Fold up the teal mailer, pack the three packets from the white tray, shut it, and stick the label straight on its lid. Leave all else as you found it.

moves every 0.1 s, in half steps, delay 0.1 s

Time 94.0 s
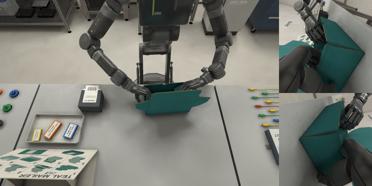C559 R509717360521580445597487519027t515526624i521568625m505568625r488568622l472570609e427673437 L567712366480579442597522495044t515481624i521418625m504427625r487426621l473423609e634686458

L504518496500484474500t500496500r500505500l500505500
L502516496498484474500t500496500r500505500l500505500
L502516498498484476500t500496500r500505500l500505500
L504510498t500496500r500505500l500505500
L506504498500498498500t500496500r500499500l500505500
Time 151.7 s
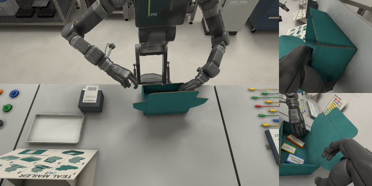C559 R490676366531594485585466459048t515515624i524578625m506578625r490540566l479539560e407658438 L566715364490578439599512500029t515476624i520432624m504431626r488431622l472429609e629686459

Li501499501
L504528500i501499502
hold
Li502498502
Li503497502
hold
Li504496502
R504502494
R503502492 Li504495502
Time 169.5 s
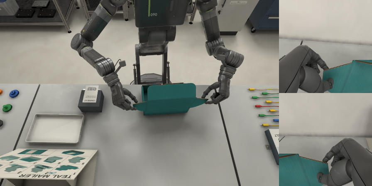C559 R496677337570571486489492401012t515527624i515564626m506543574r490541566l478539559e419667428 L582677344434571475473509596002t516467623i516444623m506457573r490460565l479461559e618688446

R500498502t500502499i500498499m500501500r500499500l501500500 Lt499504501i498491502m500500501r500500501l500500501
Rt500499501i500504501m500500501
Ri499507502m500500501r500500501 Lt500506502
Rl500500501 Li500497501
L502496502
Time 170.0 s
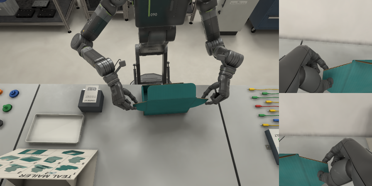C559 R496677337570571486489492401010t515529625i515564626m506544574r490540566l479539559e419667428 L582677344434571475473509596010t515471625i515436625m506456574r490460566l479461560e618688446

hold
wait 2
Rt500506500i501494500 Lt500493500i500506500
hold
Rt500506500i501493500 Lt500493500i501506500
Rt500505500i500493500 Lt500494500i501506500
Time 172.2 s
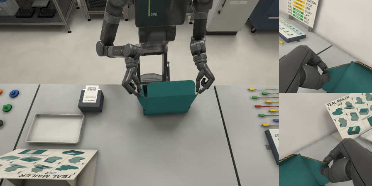C559 R502677353549554432424490436000t516540624i518553626m506544565r490541557l479540552e449695449 L574677359462554425414510551000t515458624i516445626m506456565r490459558l479459553e595700467

R541516543487528491500t501511496i501485494m500501498r499501499l500501499 L452516537486472507500e459506539
R539520539487522493500e551518545 L458520535488478505500m500499499r500499499l500499499e480504533
R531524536488516495500e523510537 L466524530488484505500e502500528
R520530533488510495500t501513495r500502499e501504540 L478530530486492505500e526498528
R510538535485504493500 L486538533484496505500t500488496r500498499e546494535
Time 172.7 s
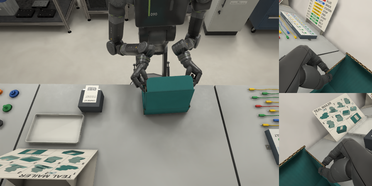C559 R509681362538543418413488453000t517538625i516553626m506545563r490542556l478541551e460699459 L566681367474543413406511533000t517460624i516446626m506455563r490458556l478458551e592700476

R504546536485500491500 L494546534484500505500e551492541
R502552532485498491500 L496550530484502505500e541492545
R500554528485496493500 L498554526484502505500e522492553
R500556524485496493500 L498556522484502505500e510492553
R499548516490498495500 L497548516488502505500e505492542
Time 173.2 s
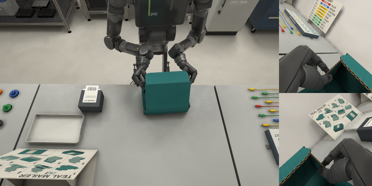C559 R508691370540528413412488455000t517538624i516553626m506545563r490543556l478542551e453698472 L566691375474528408405512530000t516461625i516446625m506455563r490457556l478458551e600699487

R503528508496498496500
L498512500
hold
R504504498
Lt501490497i502509497
Lt500497499i500503499
L496504500t500501500i500499500
Lt500501500
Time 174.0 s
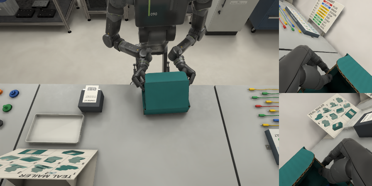C559 R508694371541525412411488455000t516538624i516553626m506545563r490543556l478542551e452697473 L566694376473525407405512530000t515462625i516445626m506455563r490457556l478458551e600698490

L500502506t500502500i500499500
L510498525500506500500t500503500i500499500
L519492545500510498500t500506500i499496499m500500502r500501501l500501501
L529488548499516492500t500510500i499489499m500499504r500501502l500500503
Rt500514495i502487495 L535486536499520482500t500514500i499484499m500501506r500502506l500501504
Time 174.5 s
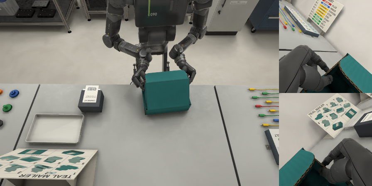C559 R508694371541525412411488455000t516538624i516552626m506545563r490543556l478542551e452697473 L567694383469526409407512535004t515467625i516441625m506455564r490457556l478459552e608694497

L545484519498528466500t499516500i499483500m500501503r500501504l501503504
L555480506497536454500t500516499i500486500m500502505r500501506l501502504e638432493
L552476494498542448500m500501505r500501505l501501503e647416476
L543472487500544448500t500505500m500500505r500501503e636404461
L527468478503546450500r500500502l500500502e621398446
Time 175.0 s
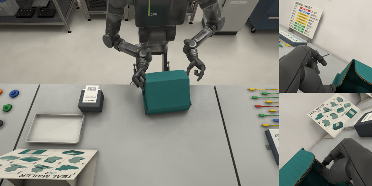C559 R508694371541525412412488455000t516538624i516552626m506545563r490543556l478542551e452697473 L578689387455538419430541559035t515487624i515419625m506457573r490460565l479461558e639677495

L514464471507546451500
L506464466511548451500
L504464464511548451500
L504466466511546453500
L502466468509542455500
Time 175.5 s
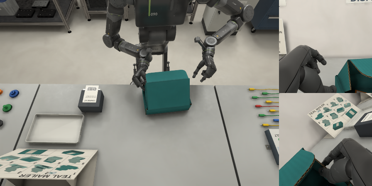C559 R508694371541525412412488455000t516538624i516552626m506545563r490543556l478542551e452697473 L581682380448564443480556581036t515488625i515419625m506456574r490459566l478461559e660651477

L498468472509538461500e525428448
L492472476508534465500e513448455
L487474479508532469500e507460455
L473474482508532467500e500470444
L449470485510534465500e491488426
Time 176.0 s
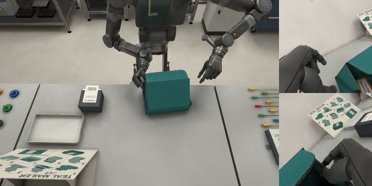C559 R508694371541525413412488455000t516538624i516552626m506545563r490543556l478542551e452697473 L580676375457582463523549584036t515488625i515419625m506456574r490459566l478461559e664637464

L423470493510536465500
L396470503512538465500
L376472508512536467500
L366470511512534467500
L368472509510530469500
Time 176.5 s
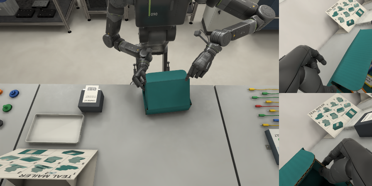C559 R508694371541525412412488455000t516538624i516552626m506545563r490543556l478542551e452697473 L559670376474595482559530575036t515488625i515419625m506456574r490459566l478461559e653640434

L386482506508518475500e401492374
L406494502507502481500e409490402
L436506496505484488500
L457514493502472494500
L471520490500468500500
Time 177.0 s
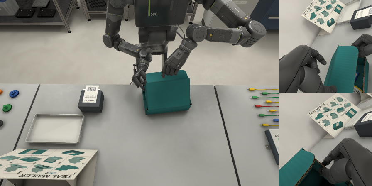C559 R508694371541525413412488455000t516538624i516552626m506545563r490543556l478542551e452697473 L536668377491599490566514574036t515488625i515419625m506456574r490459566l478461559e632640411

L477520490500468502500
L479520489500468500500
L483518491500470500500
L490510495500482500500
hold
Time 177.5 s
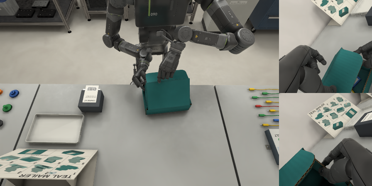C559 R508694371541525413412488455000t516538624i516552626m506545563r490543556l478542551e452697473 L530673375493599488544514589036t515488625i515419625m506456574r490459566l478461559e622645407

hold
hold
Rt499514495
L498500498
L498502496
hold
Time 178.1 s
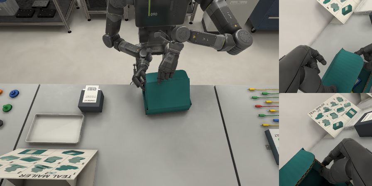C559 R508694371541525413412488455000t516538624i516552626m506545563r490543556l478542551e452697473 L530673374493599488543514589036t515488625i515419625m506456574r490459566l478461559e622645407

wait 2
R500502500t499509497i501492497
Rt500502499i500498499
R500502502t500499500i500501500
R498502506t500499500i500501500
R490496527500494500500t500498500i500502500
R481490547500488502500t500498500i500502500
R473488548498482506500t499494500i499508500m500500502r500499502l500499501
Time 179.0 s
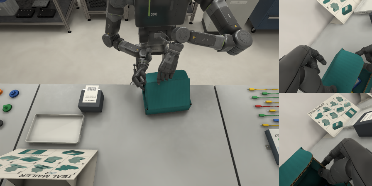C559 R507695375544526414413488453000t516535625i516554626m506545563r490543556l478542551e447695477 L530673374493599488543514589036t515488625i515419625m506456574r490459566l478461559e622645407

R468488534497480514500t499494499m500497504r500497503l500499504
R459484515492474529500t499497500m500499507r500498506l500499503
R448480500489466543500t499501500m500500504r500499504l501499505e376430472
R447482484493460551500m500500502l501499504e368414451
R456484469500460552500m500500502r500500502l501499504e383408436 Lt500501499
